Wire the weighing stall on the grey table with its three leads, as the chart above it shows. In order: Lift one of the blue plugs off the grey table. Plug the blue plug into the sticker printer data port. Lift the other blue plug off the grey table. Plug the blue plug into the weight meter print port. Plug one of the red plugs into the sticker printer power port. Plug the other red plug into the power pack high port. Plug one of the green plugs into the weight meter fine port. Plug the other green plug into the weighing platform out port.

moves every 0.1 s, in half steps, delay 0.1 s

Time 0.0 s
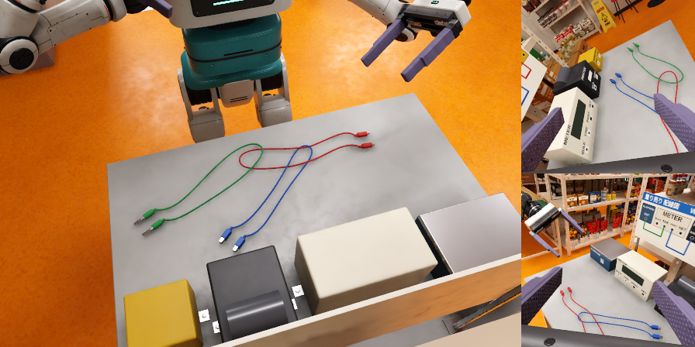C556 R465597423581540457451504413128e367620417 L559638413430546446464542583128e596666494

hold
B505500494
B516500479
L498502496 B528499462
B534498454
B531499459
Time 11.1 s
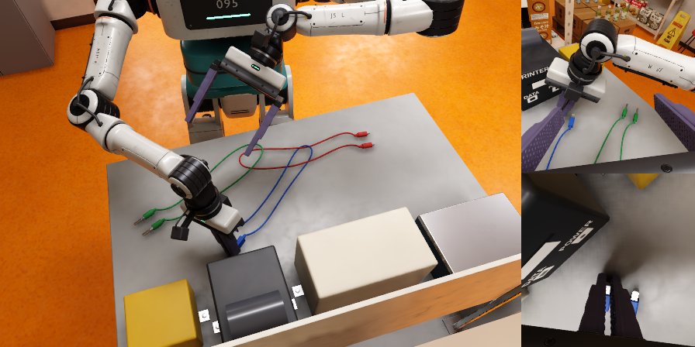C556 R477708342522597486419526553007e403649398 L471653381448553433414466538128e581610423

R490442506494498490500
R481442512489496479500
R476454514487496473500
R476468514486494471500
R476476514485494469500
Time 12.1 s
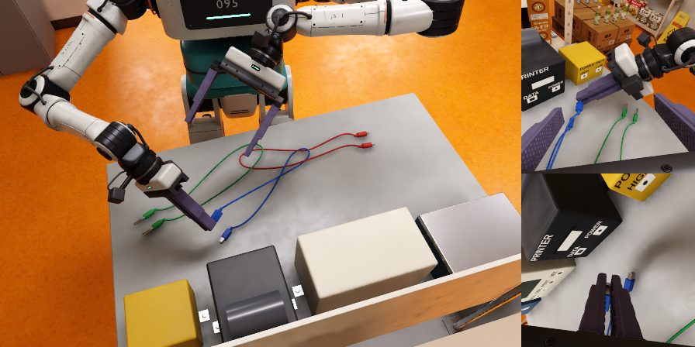C556 R465689349562572468438570535007e368655416 L471653380448553433414465539128e581611423

R474476515483494470500 L481542475499500498460
R472474516483494470500 L476550469500500500460
R472474516483494470500 L474554468500500500472
R472474516483494470500 L475552469500500500476
R475478512488496475500 L479544474
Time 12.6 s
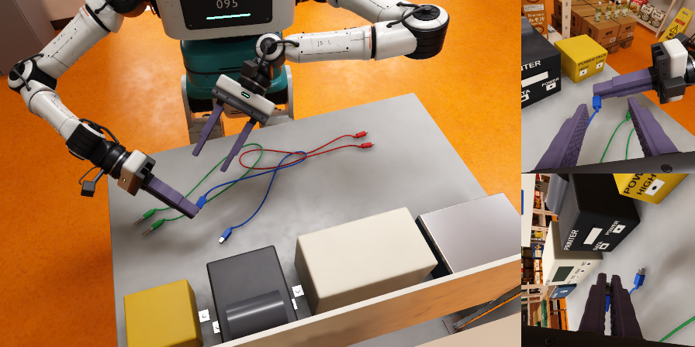C556 R457682353580546463458589520007e354657433 L465666373449554433414466539047e575618418

R482484509491496482500 L485534480
R491492504494498490500 L493520488
R496498502
hold
hold
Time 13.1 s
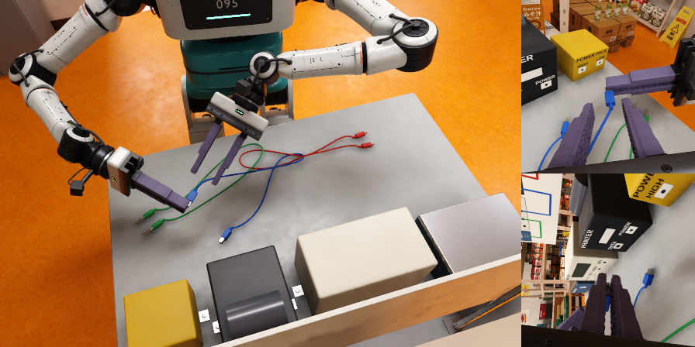C556 R454679355586534461469594514007e351659441 L462672369449554433414466539040e571624415

hold
L493506492500500500496
L484512483498500501488
L477520475498502501500
L473522472
L479518476
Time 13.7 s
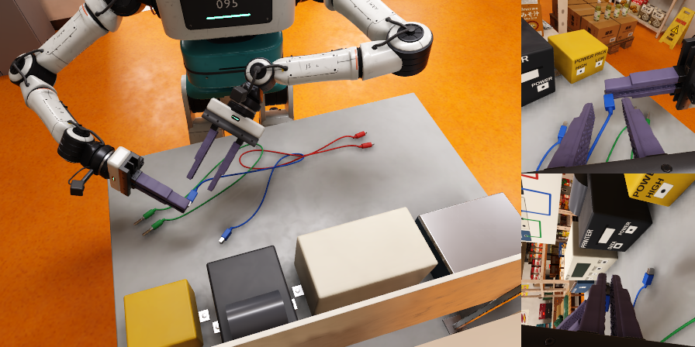C556 R454679355586534461469594514007e350659441 L459674365448553433415466539040e568626413

L485512485
L492508490
L494506491
L495504493
hold
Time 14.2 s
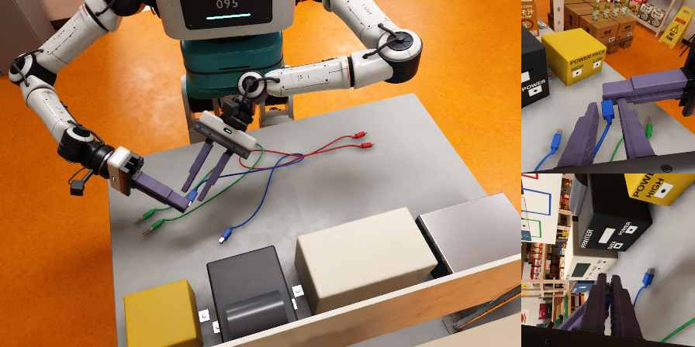C556 R454679355586534462469594514007e350659441 L455678361448553433415466540028e564628412

hold
L500500500500500500472
hold
hold
hold
hold
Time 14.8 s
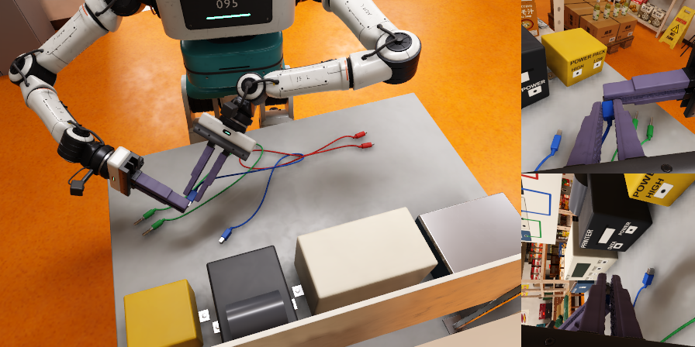C556 R454679355586534461469594514007e350659441 L455678361448553433415466539015e564629411

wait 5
R502500499500500500519
hold
hold
hold
hold
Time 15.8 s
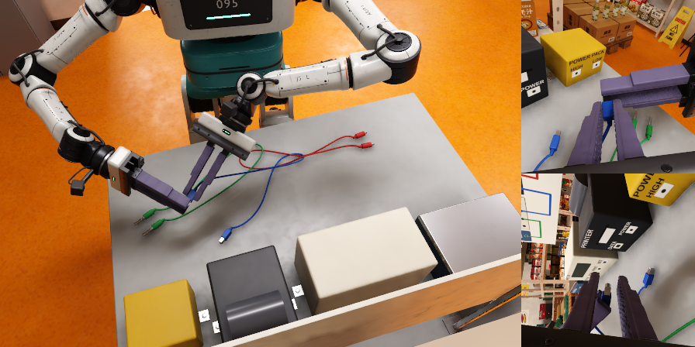C556 R454679355586534461469594514026e351659441 L455678361448553433415466540015e564629411

hold
R489496505 L500500500
R473488513
R454478521 L506502498499496498500
R442468526 L519510492500488494500
R445462525 L533518485500480489500
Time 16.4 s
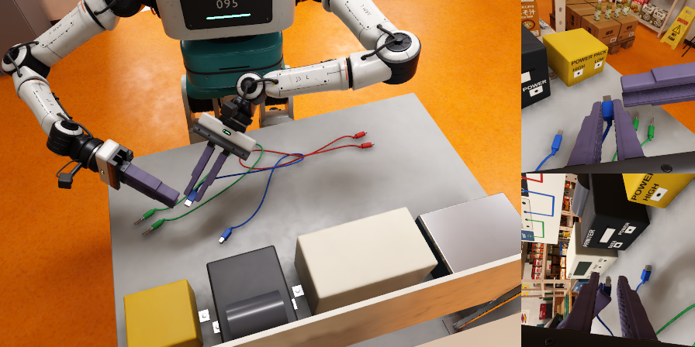C556 R446675358586534461469594514026e347655445 L456678360450553432413467538015e564629411

R461458520 L543524478498472486500
R479468511 L548528476498468484500
R491486504 L551528477500468483500e468500489
R498498501 L552528479500468483500e468498489
L552526479498468484500
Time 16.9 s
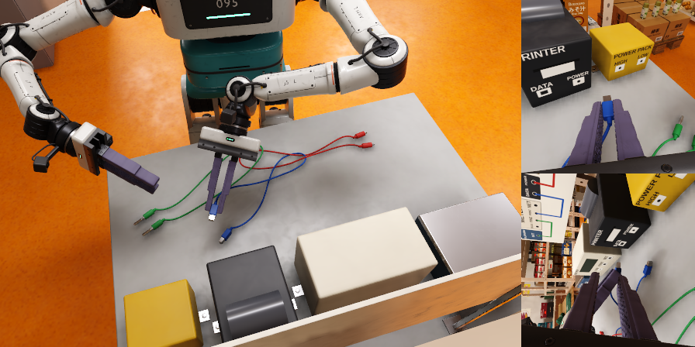C556 R439668361586534461469594514026e341645452 L468685354477558422403480513015e558629409

L550526480498468484500
L550526480500468483500
L552528479500468483500
L551532477498468486500
L544536471499474487500
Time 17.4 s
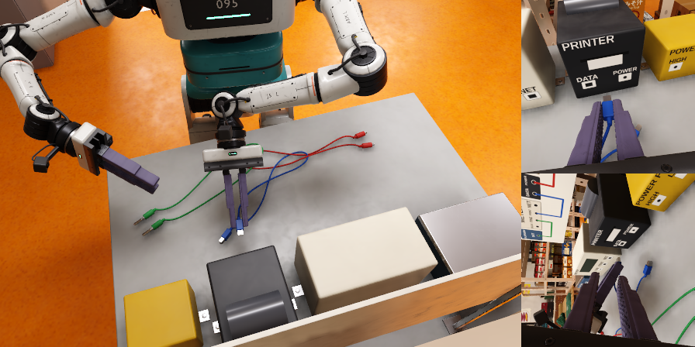C556 R439668361586534461469594514026e341645451 L482693349511558419401495483015e548632407

L532542463499486492500
L522536463498494496500
L513518469
L505504481
L503500490
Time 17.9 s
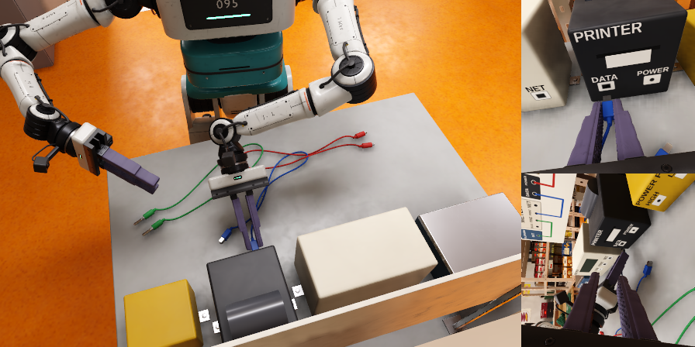C556 R439668361586534461469594514026e341645451 L489701340523556420404500473015e543637407

hold
hold
hold
L503500490
L503500481502500499500
L502500480
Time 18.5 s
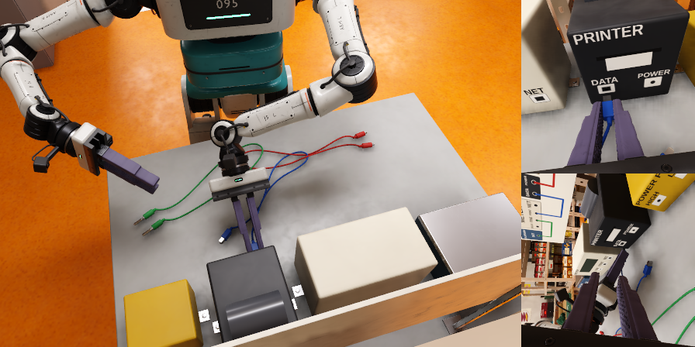C556 R439668361586534461469594514026e341645451 L490701338522556420404500473015e544637407

L504498483
L506498483
L507500480
L505498476
L506498474
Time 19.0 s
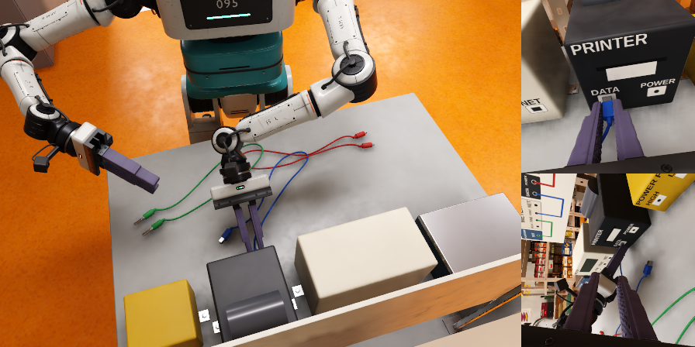C556 R439668362586534461469594514026e341645451 L491701334522557421404501473015e544637407

L505498476498500501500
hold
L505498485
hold
L504498488
L502498495
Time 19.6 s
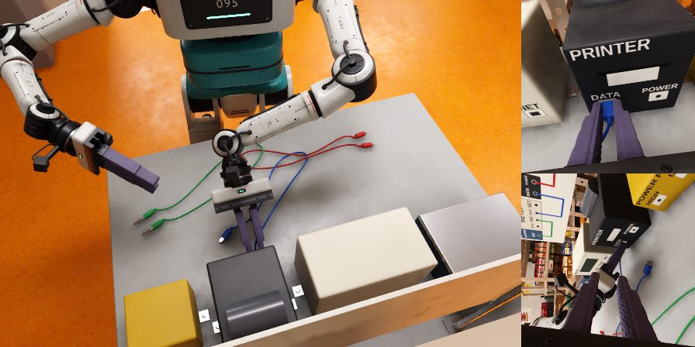C556 R439668362586534461469594514026e341645451 L491701332522558422404501473015e544637407

L500500504
L498500505
hold
hold
L499500503500500500512
L500500500500500500517
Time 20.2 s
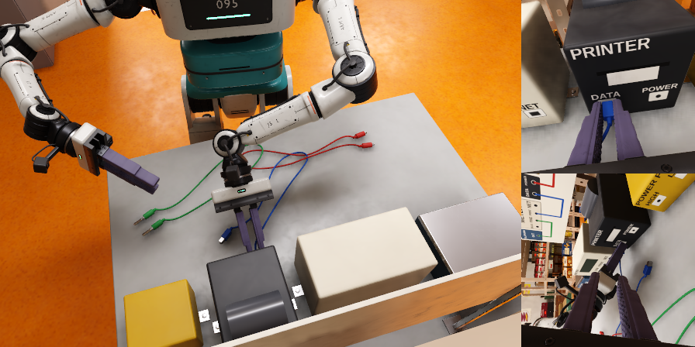C556 R439668361586534461469594514026e341645451 L491701332522557421404500473015e544637407

hold
L500500500
hold
R502502499501500502500 L499498503
R510508498506500509500 L495486515
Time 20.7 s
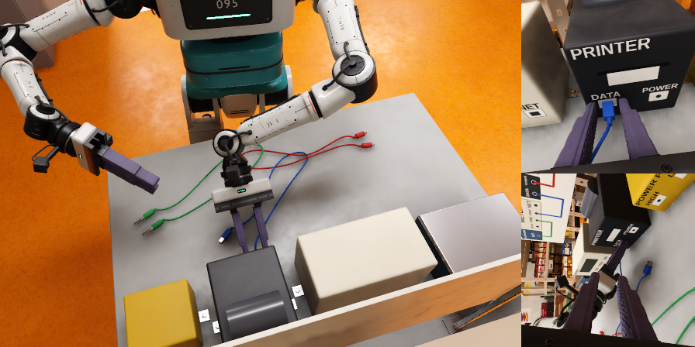C556 R439668361586534461469594514026e341645451 L491701332522557421404500473032e544637407

R521516498509502516500 L494474526
R531524496514504524500 L497462540
R536530494518504529500 L503456550e517470500
R538532493517506532500 L526458552e531466502
R538532493517506532500 L550464549
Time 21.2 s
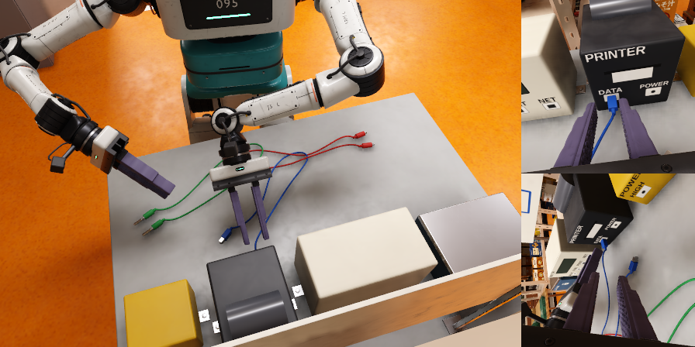C556 R446674360576555465451583526026e345647442 L491692342522557420404500474032e547632407

R538530493517506532500 L568470546
R536530492520506533500 L578472542
R536530494520506533500 L581474540
R537528496517506532505 L579478539
R535528496517506532500 L568480535
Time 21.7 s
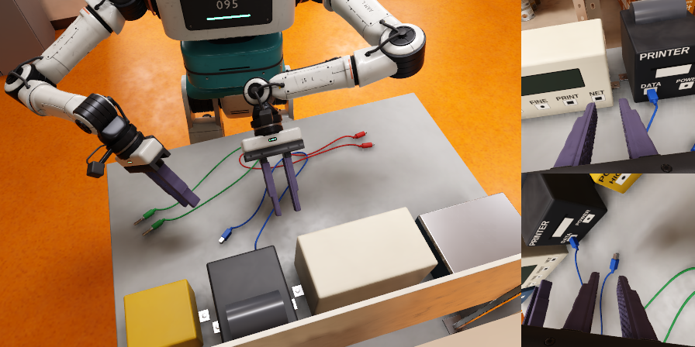C556 R457682359553580474431559541026e360651420 L510684354521557420403500474032e566626412

R535528496517506532509 L552486526
R535528496517506532500 L529492514
R535528496517504532509
R535526496517504532500
R536528498517506532503
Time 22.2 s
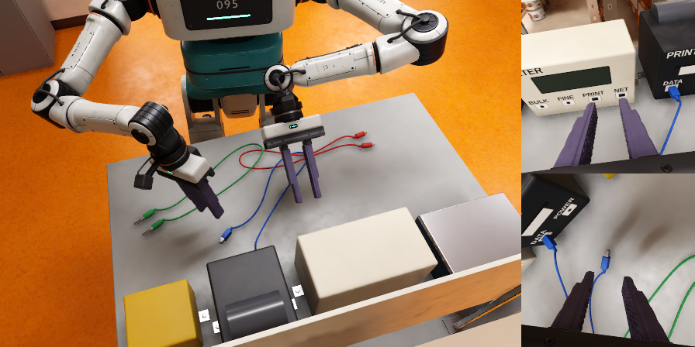C556 R466690358525596487420528552040e384647403 L519681359522557421404500473032e577623419

R536532498517506532500
R533538497517504530500
R521544498510502520500
R508546499503502507500
R502530499
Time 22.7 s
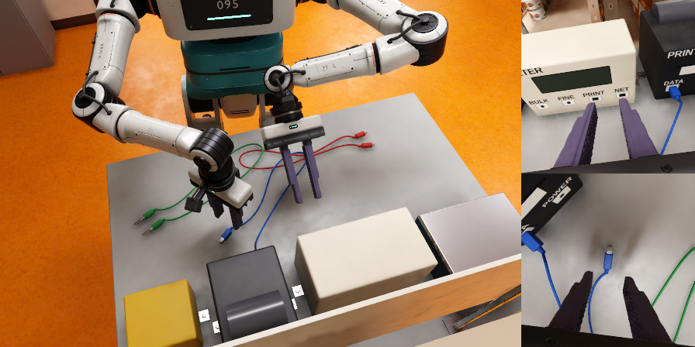C556 R474700357500600500418500558043e410643395 L519681359522557421404500473032e577623418

R500510500500500500500
hold
R500500500
hold
R500500500
L502500499
hold
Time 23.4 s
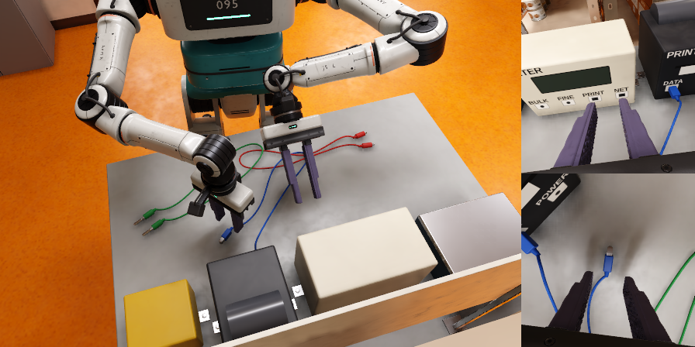C556 R474703357500600500418500558043e410645396 L519681359522557421404500473032e577623418

L502500499
hold
hold
R492502486500500500491
R482504471500498500477
R473508459
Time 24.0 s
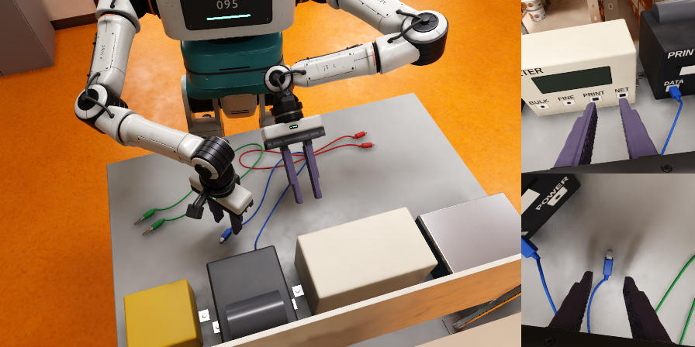C556 R473703355500600501418500558043e410645395 L520681359522557421404500473032e577623419

R471514456498498501500
R480526467
R491534484
R498528494
R499514498
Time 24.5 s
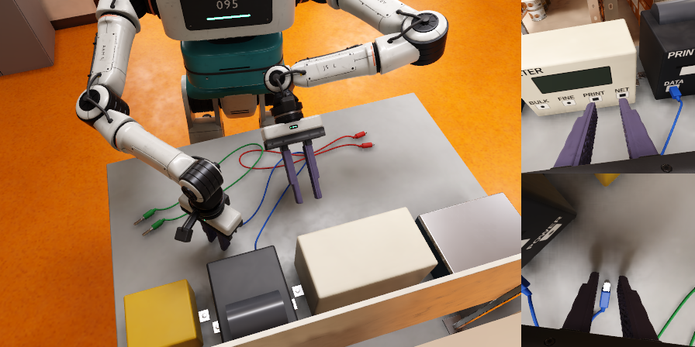C556 R468710347499600500417499556020e411645396 L520681359522557421404500473032e577623419

R500506500
R501504502
hold
hold
R498500501500500500479
hold
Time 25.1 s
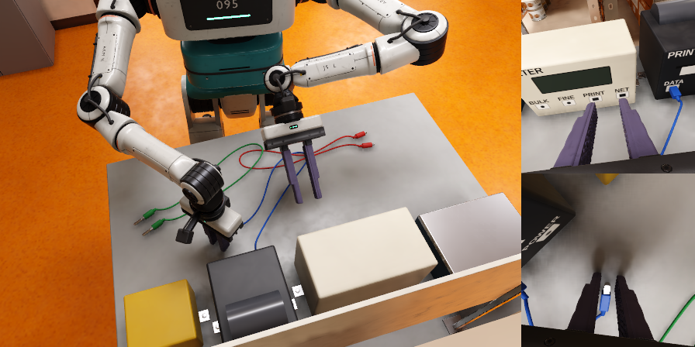C556 R468711347500600500417500556020e411646396 L520681359522557421404500473032e577623419

hold
hold
hold
hold
hold
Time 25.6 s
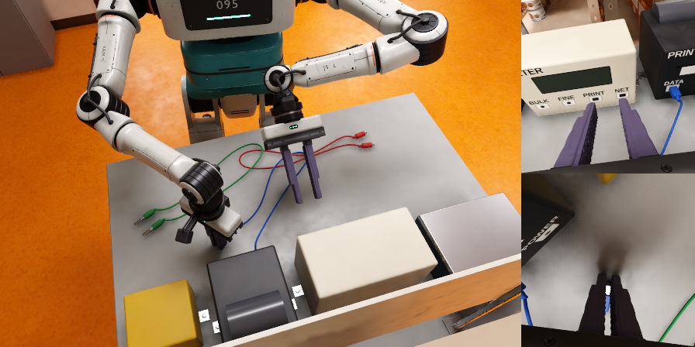C556 R468711347500600500417500556007e411646396 L520681359522557421404500473032e577623419

hold
R500476500
R500454500501498497500
R498444501497496486500
R493448503490492476500
R489462505490488470500
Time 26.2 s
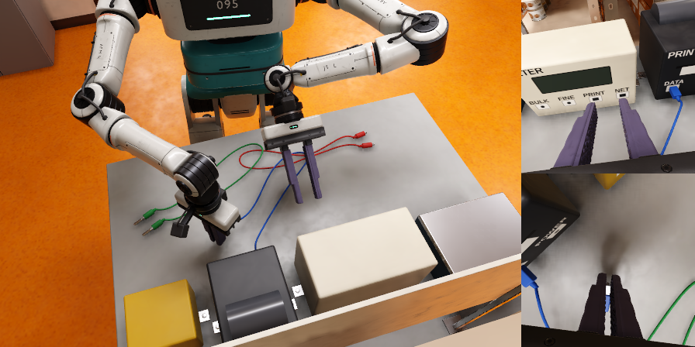C556 R468703347504600499417504555007e407644395 L520681359522557421404500473032e577623419

R489474505489488468500
R491480506489488468500
R491482506489488468500 L496500502
R490482506489488468500 L475494508500504504500
R490482506489488468500 L450490514499510509500
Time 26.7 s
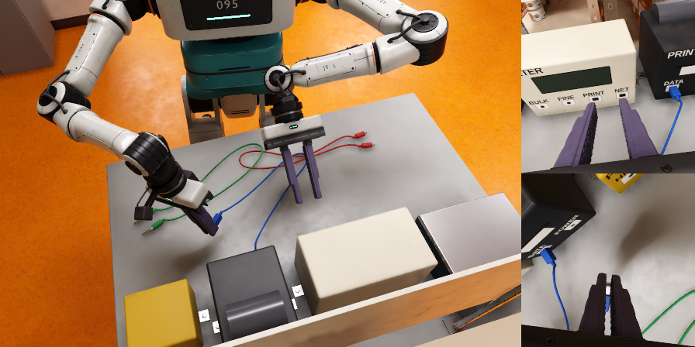C556 R465695349534594489417535544007e385648402 L519681359522557421404500473032e577623418

R490482506490488470500 L425484522501514513500
R490482506490488470500 L409480526502516514500
R488480507489488468500 L404478529500518517500
R488480507489488468500 L404478529500518517503e462494481
R489480509489488468500 L404478529500518517500
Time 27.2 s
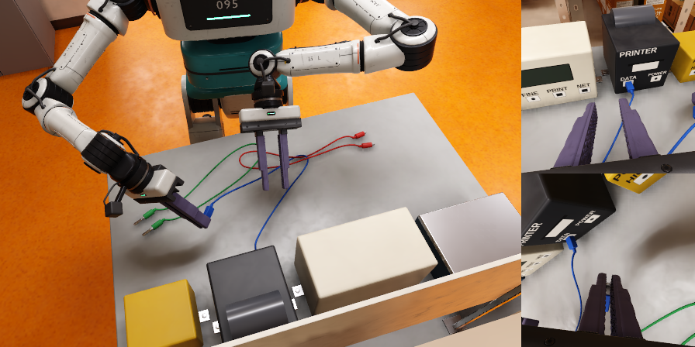C556 R462690350561578486427562529007e370655413 L499677365504559419402488486032e570623414

R489480509489490468500 L403476527500518517505
R488478507489490468500 L404478529500520517500
R488478507487488469500 L405480528500520517508
R486478508487488469500 L405484522500518517500
R487478510490488470500 L411490510500514515500
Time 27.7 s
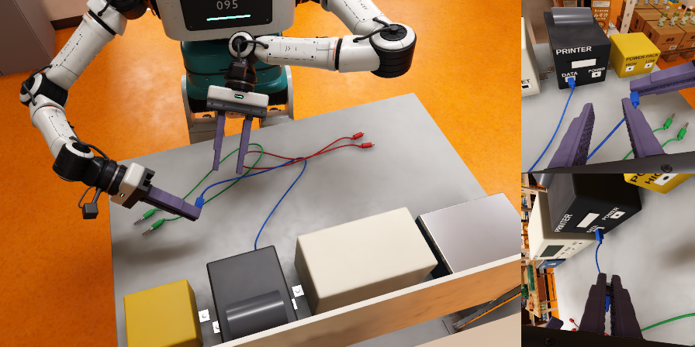C556 R458684353583554486447584514007e362661424 L472671373481558421404473503040e558623409

R486482508491490473500 L440506490499510509500
R490486506492492480500 L470518475
R497492503495496489500 L490514480
hold
hold
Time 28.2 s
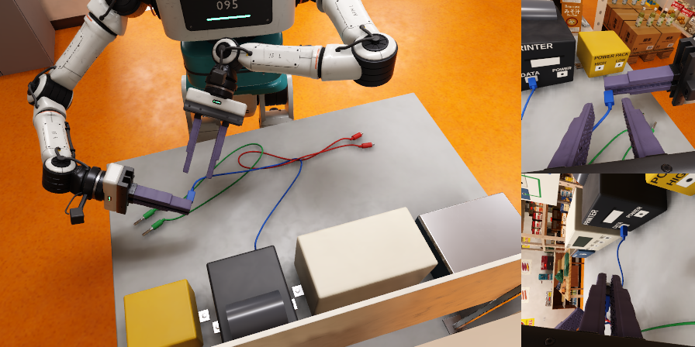C556 R455680354593534489466594504007e361666430 L458672371472556422406466510040e551626407

hold
R500500500 L498508490498500501496
L494516479498502501488
L488522470
L488524466
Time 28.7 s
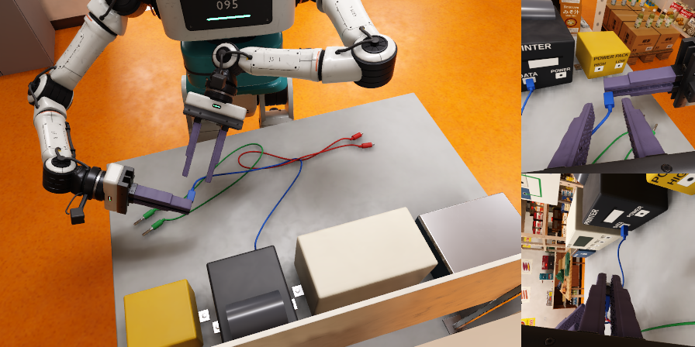C556 R455679355593534489466594504007e361666430 L457673368471555422407466511040e551627407

L489518472
L492512481501502502500
L495510489
L498508490
L498504494
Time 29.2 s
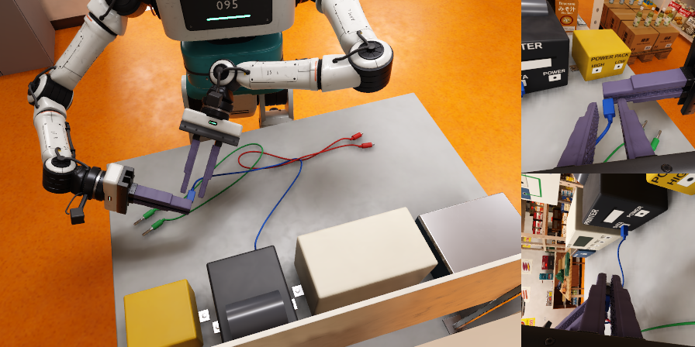C556 R455679355593534489466594504007e361666430 L455678362470556423407465512028e550630407

L498502496
hold
L500500500500500500472
hold
hold
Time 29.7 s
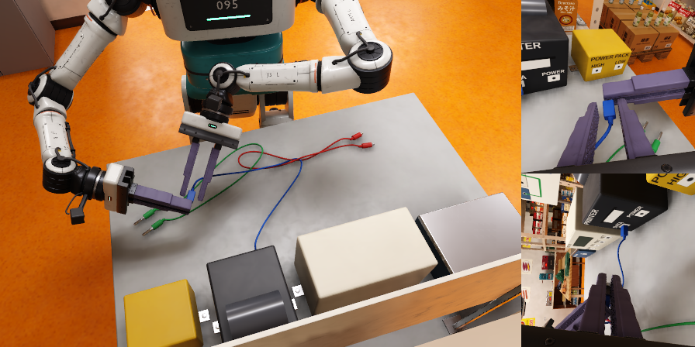C556 R455679355593534489466594504007e361666430 L455679361470556423407465512028e550630407

hold
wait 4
R500500500500500500519
hold
hold
hold
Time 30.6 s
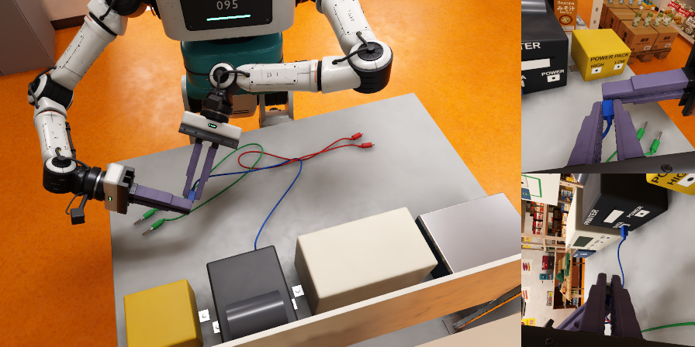C556 R456679355593534489466594504008e362666430 L455679361469555423407465512015e550630407

hold
hold
R488496503
R469488504
R451478507 L513504499499498498500
